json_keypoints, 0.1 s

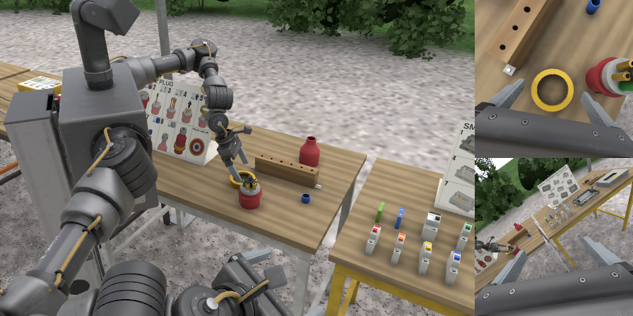R 279 -586 1196, 81 41 -42, 33 -91 -25, 110. L 468 135 918, 36 -23 -90, -54 -84 -1, 110. Base. Camera 67 -942 1684, 29 80 -53, 94 -34 0
{"right": {"points": [180.9, -634.6, 1245.5, 257.3, -526.7, 1211.6, 300.0, -645.3, 1179.6]}, "left": {"points": [424.8, 162.7, 1026.5, 433.3, 81.0, 917.7, 503.4, 190.0, 918.5]}, "base": [0.0, 0.0, 0.000]}

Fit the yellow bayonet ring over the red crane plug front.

{"right": {"points": [180.9, -634.6, 1245.4, 257.3, -526.7, 1211.5, 300.0, -645.3, 1179.6]}, "left": {"points": [424.9, 162.5, 1021.5, 433.5, 80.7, 912.7, 503.7, 189.7, 913.5]}, "base": [0.2, 0.0, 0.000]}
